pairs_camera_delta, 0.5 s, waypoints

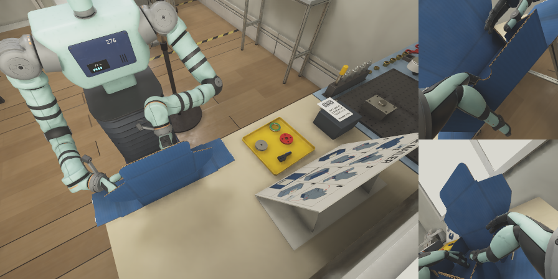R -239 129 667, 89 -30 35, 46 60 -65, 56, tips 17 6 105, 18 75 105, 4 74 106. L -150 78 777, 5 59 81, -37 -74 56, 81, tips 13 10 103, 18 -89 104, 4 -90 105. Base. Camera 1463, -4 -58 -81

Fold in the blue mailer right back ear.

R: position x=-1 y=+0 z=+7 rotation rx=+2.2 ry=-1.2 rz=+0.8 grip=+6 thumb thumb_x=-14 thumb_y=-6 thumb_z=-2 index index_x=+0 index_y=+0 index_z=+0 middle middle_x=-3 middle_y=+0 middle_z=-1 | L: position x=+0 y=+4 z=+8 rotation rx=+2.2 ry=-0.9 rz=+0.8 grip=-8 thumb thumb_x=+0 thumb_y=+0 thumb_z=+0 index index_x=+0 index_y=+0 index_z=+0 middle middle_x=+0 middle_y=+11 middle_z=+3 | base forward=+0 left=+0 turn_left=+0.0
